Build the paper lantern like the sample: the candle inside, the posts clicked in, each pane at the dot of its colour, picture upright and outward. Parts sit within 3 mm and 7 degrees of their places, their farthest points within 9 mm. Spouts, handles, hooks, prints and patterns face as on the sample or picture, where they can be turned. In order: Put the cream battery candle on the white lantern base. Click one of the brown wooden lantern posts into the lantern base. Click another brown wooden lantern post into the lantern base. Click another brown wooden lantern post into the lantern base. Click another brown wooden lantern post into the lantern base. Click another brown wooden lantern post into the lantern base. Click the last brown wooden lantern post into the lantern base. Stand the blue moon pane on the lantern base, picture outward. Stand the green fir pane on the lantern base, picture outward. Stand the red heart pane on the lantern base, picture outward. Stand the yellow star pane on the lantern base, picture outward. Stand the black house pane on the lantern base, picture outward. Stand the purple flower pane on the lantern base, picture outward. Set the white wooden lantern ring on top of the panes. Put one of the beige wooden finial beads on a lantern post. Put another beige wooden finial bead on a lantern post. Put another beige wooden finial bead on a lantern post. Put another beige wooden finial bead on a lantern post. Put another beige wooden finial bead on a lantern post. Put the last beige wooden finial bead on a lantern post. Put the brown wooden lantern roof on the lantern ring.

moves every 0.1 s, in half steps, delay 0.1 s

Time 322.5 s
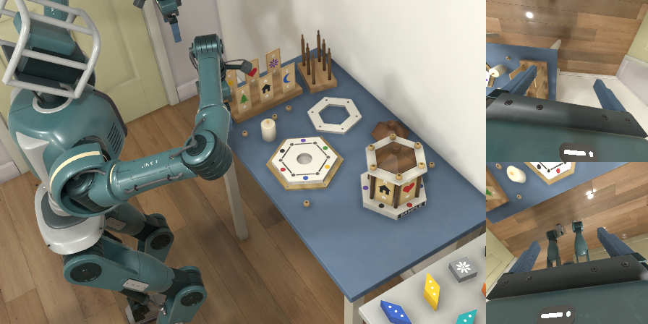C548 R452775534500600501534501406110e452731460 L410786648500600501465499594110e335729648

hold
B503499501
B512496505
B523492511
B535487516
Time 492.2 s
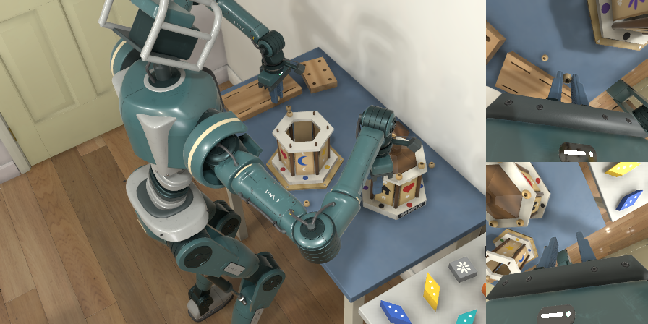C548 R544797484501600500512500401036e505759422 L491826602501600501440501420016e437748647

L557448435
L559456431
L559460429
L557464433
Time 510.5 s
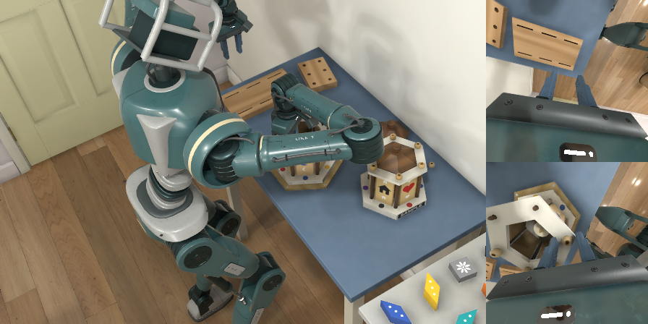C548 R495818542500600500449500414036e535752480 L457797625500600501415501448036e390745657

R502464500
R508446501500502500500
R518438502498504498500
R537456507497510496500e495472489
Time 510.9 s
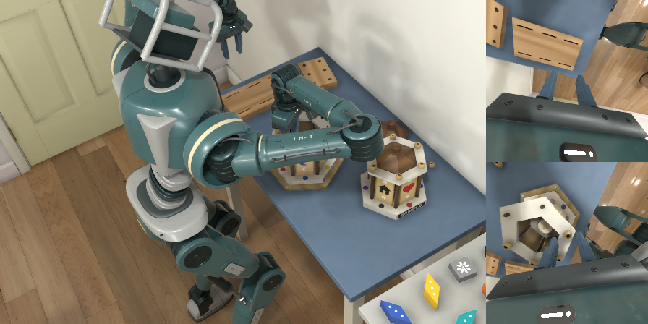C548 R497807543501600500448500415036e534746478 L457797625500600501415501448036e390745658

R557484509495518493500e497484494
R581508512493524489500e500500496
R597524514491528489500e501508506
R603530517489528489500
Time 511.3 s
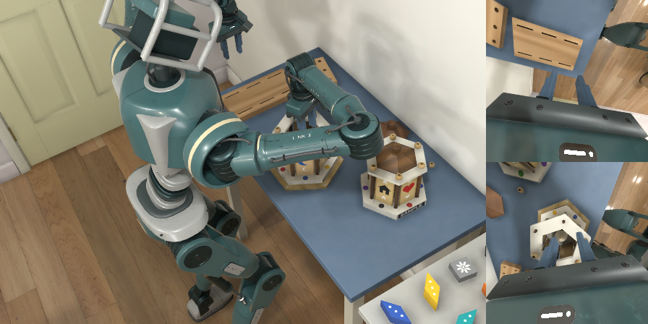C548 R514807545506600495434500425036e534745477 L457797625500600501414501448036e390745658

R605532517490530487500
R605532515489530489500
R603532515489530489500
R599542514489528491500
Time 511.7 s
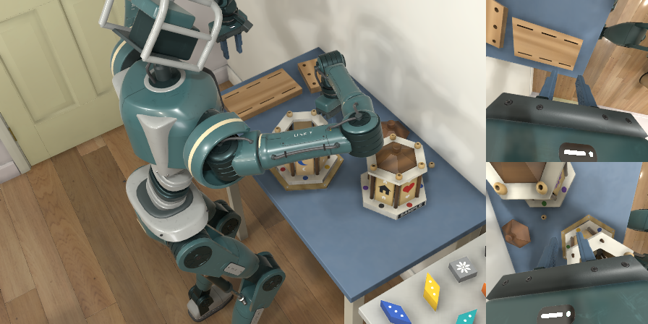C548 R537814548511598484418500442036e535749483 L457797625500600501415501448036e390745657

R591556513489526491500
R571576511491520493500
R549590508493514495500
R530594506497508496500e498542532
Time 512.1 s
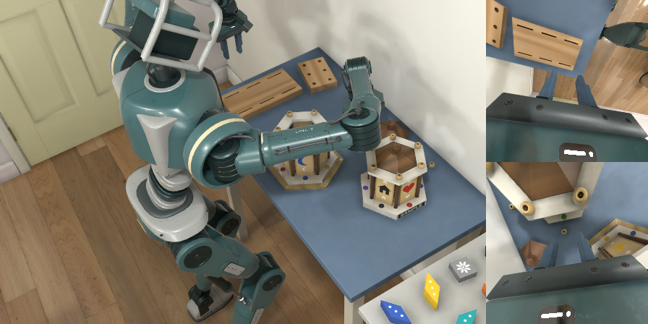C548 R553829550512596474410499456036e536757493 L457797625500600501415501448036e390745657

R514590504
R504568502500500498500
R500546502
R500522502
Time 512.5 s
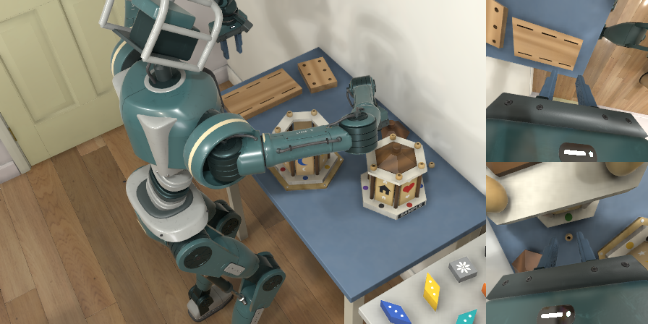C548 R555844551513596473410500457036e535764497 L457797625500600501415501448036e390746657

hold
R500500500
hold
R500502500
R498510500500502500500
R498520500
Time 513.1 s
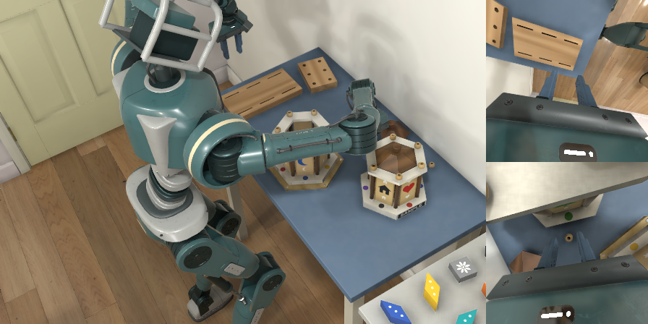C548 R555846551513596474409501457036e535765497 L457797625500600501415501448036e390746657

R498528500
R500530500502500500500
R500528500
R500520500
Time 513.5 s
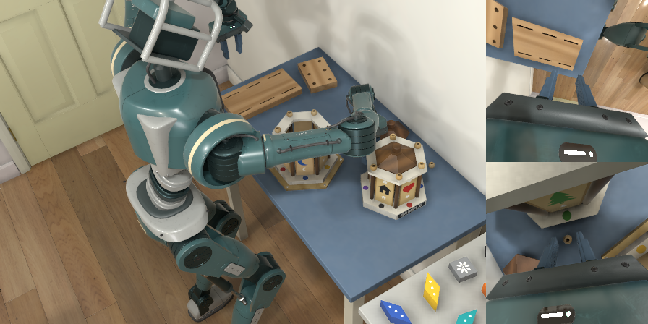C548 R555852550513596474409501458036e534768498 L457797625500600501415501448036e390746657

R498510502
R498504500
hold
R500500500500500500472
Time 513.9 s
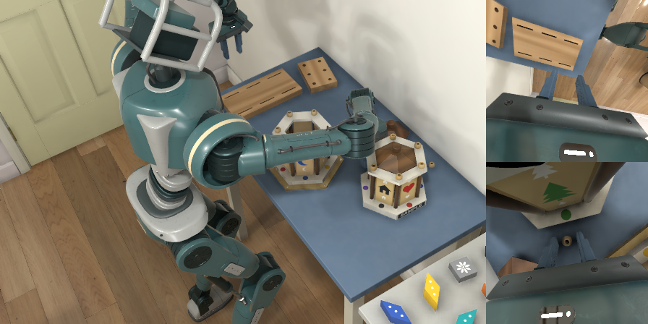C548 R554854551513596474409501458036e534769498 L457797625500600501415501448036e390746657

hold
hold
hold
hold
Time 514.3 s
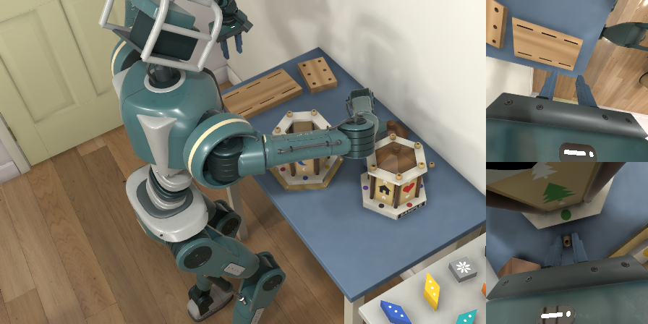C548 R554854551513596474409501458018e534769498 L457797625500600501415501448036e390746657

hold
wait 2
R500486500
R500466500
R498444500
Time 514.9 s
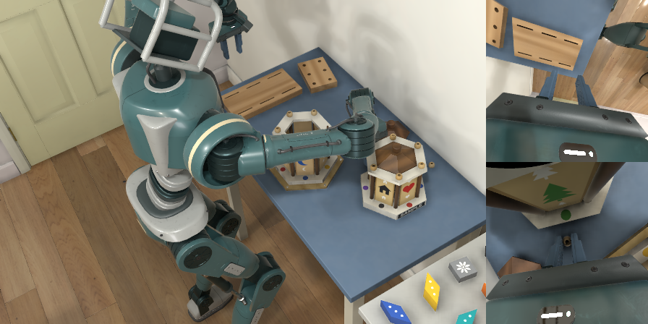C548 R554852551513596474409501458017e535767497 L457797625500600501415501448036e390746657

R496428498500502500500
R489416495498506500500
R477408493498510502500
R459412491500514502500
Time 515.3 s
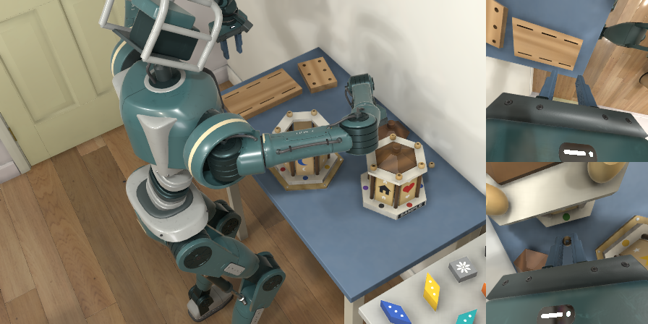C548 R552835550512596474408501461017e535758493 L457797625500600501415501448036e390746657

R445422487500520500500e499452476
R432436481498524500500
R420446480498528502500
R414454479500530502500
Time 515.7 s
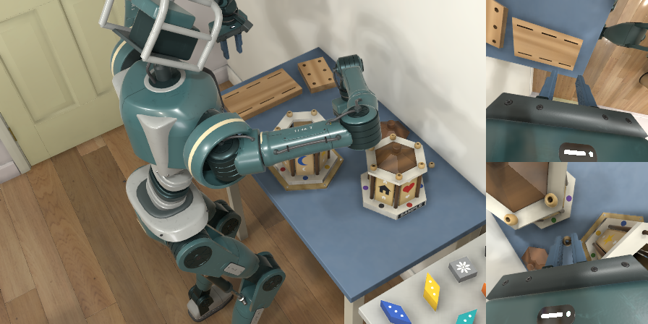C548 R539819547508596472403501475017e535750488 L457797625500600501415501448036e390745658

R412458479500532502500
R418462478498530502500
R430468483498526500500
R445486487500520500500
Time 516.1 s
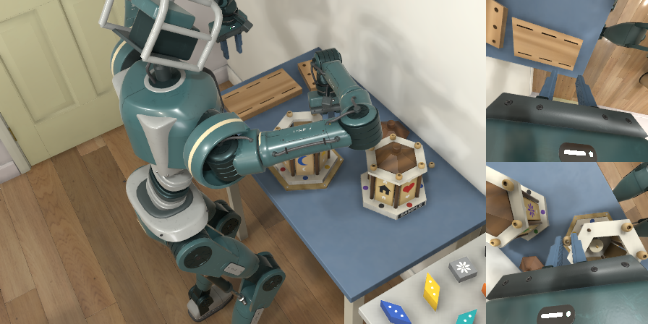C548 R521810542501596471400501498017e535746485 L457797625500600501415501448036e390745658

R461504491500512502500
R478518495500508502500
R490524499
R496518500
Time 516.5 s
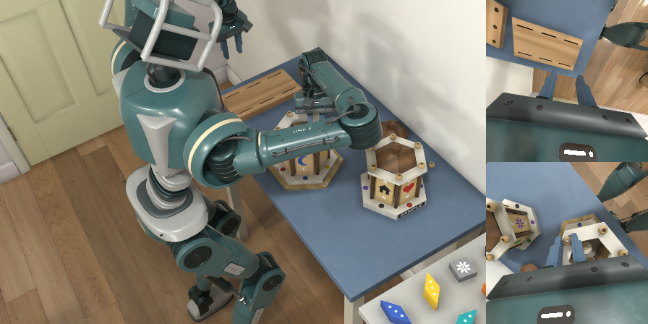C548 R514811541498596471400500507017e535747486 L457797625500600501415501448036e390745658

hold
hold
hold
R502502502
R502506502
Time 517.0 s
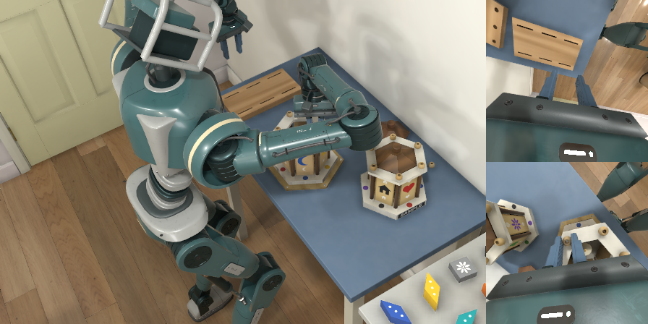C548 R513812541498596471400500507017e535747486 L457797625500600501415501448036e390745657

R500512500
R500516500
R500516500
R500516500
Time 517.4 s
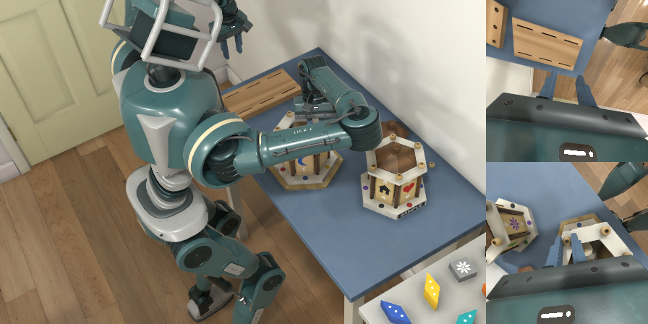C548 R513815541498596471400500507017e535749486 L457797625500600501415501448036e390745657

R500520500
R502520500
hold
hold
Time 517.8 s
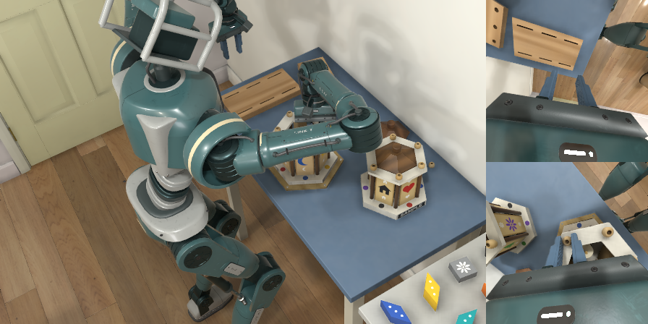C548 R513817541498596471400500507017e535750486 L457797625500600501415501448036e390745658

hold
R500504500e500496498
R500500500500500500519e500492498
hold
hold
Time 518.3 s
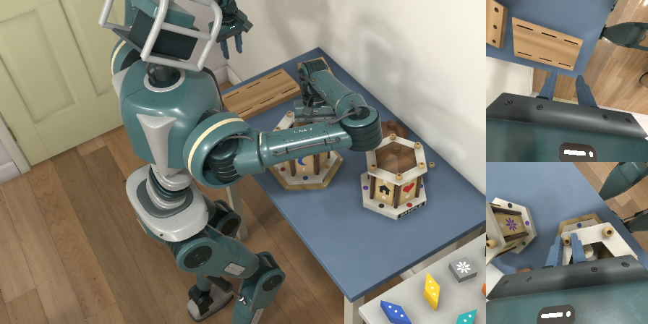C548 R513817541498596471400500507025e535749487 L457797625500600501415501448036e390745658

R500498500
R500496500
R500482500
R502464500
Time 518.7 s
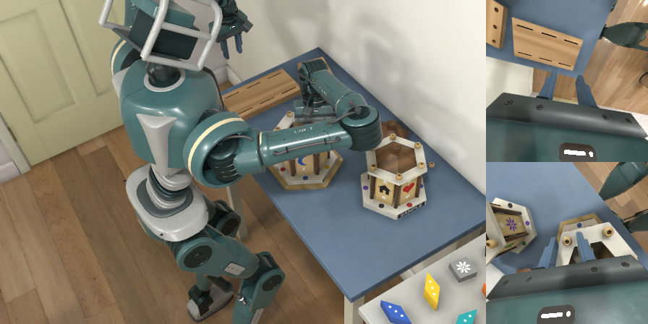C548 R513817541498596471400500507036e535748486 L457797625500600501415501448036e390745658

R504446502502502500500
R506436503504506500500
R511446507506512499500
R519466510508518499500
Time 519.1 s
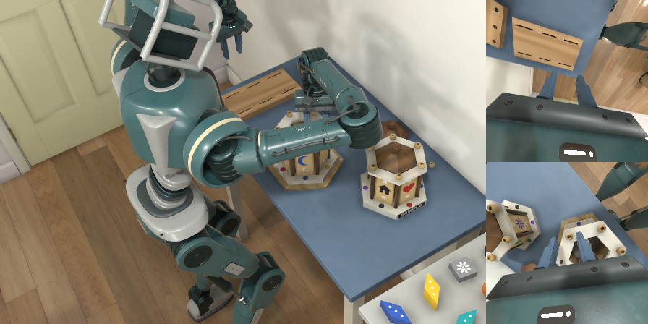C548 R514805541498596473400500510036e534743484 L457797625500600501415501448036e390745658

R528490516510524499500
R534506520512530498500
R538512521515532496500
R538514521515532494500
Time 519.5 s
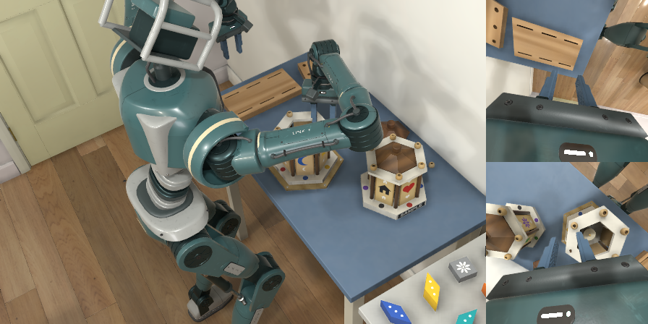C548 R521803545494598482404500529036e534744480 L457797625500600501415501448036e390745658

R538514521515534494500
R538514521515534492500e499504490
R540512521513532492500e499502492
R540512519513532492500e499502492
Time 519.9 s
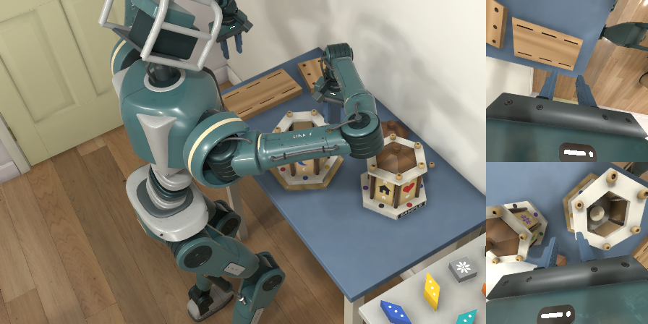C548 R529806550497600494415500553036e534746478 L457797625500600501415501448036e390745658

R540512519513534490500
R540512519513534490500
R542512519511532489500
R542512519510532487500
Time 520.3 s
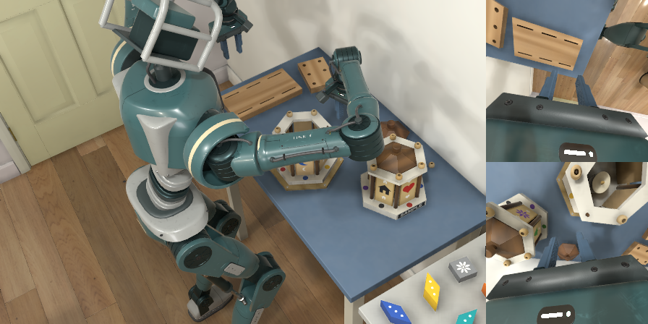C548 R537808553503600503429500570036e534746477 L457797625500600501415501448036e390745657

R540512519510534487500
R540512519510534487500
R542512517508532485500
R542512517508532485500
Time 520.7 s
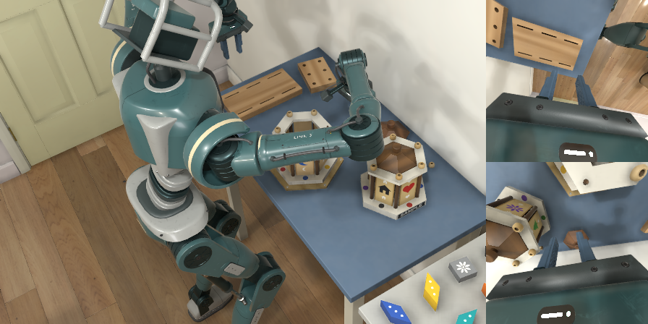C548 R548811558515598509452500588036e535748479 L457797625500600501415501448036e390745657

R542510517506534485500
R542510515506534485500
R542510515504532484500
R542510515504532484500
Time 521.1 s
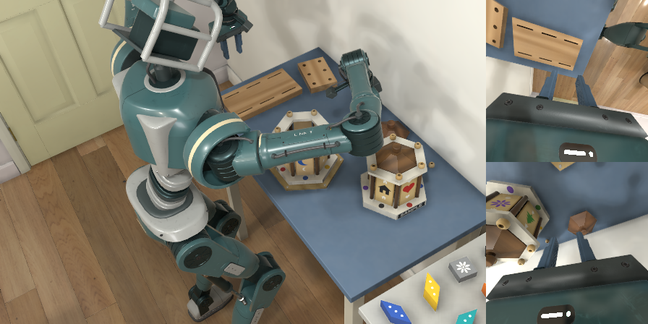C548 R556813561527596508473500596036e535748483 L457797625500600501415501448036e390745657

R540510515502532484500
R541512513502534484500
R543512513500534484500
R543510513500532484500
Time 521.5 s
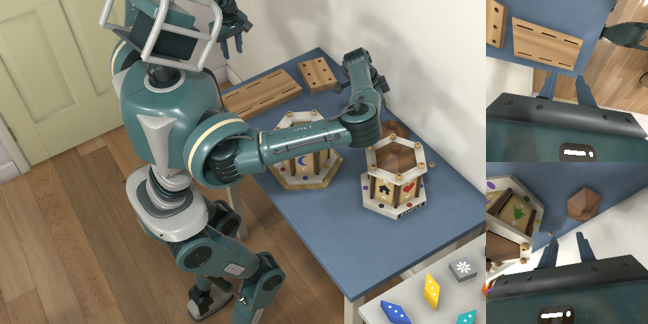C548 R566816564540592500501499600036e535750493 L457797625500600501415501448036e390745657

R541510511498532484500e492500549
R539514509498534484500e490504551
R540518503496532483500e490514549
R539528495494530483500e490526545
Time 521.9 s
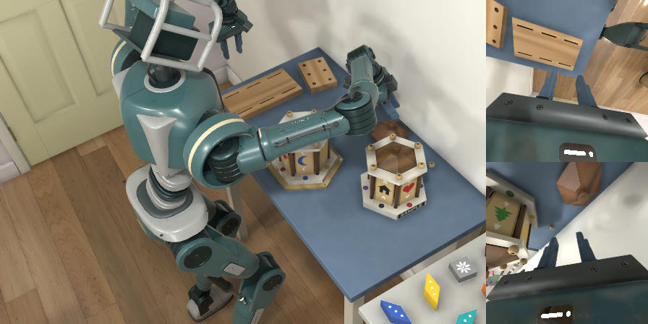C548 R575819567549586487526499597036e533752504 L457797625500600501415501448036e390745657

R538534487494530483500
R535544478494528485500
R534554470494526485500
R533562460494526485500
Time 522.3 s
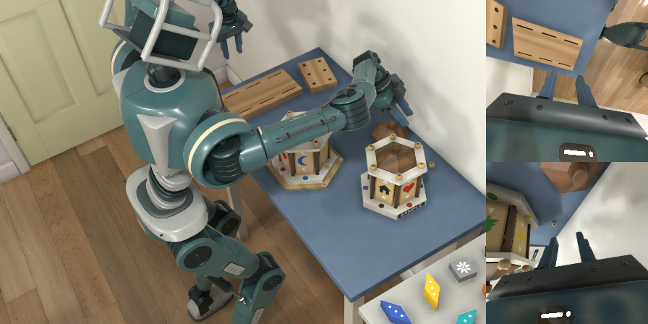C548 R584827563554579471547500588036e531760512 L457797625500600501414501448036e390745658

R534564456492524485500
R529560459492520487500
R520548468493516491500
R515532478495512493500
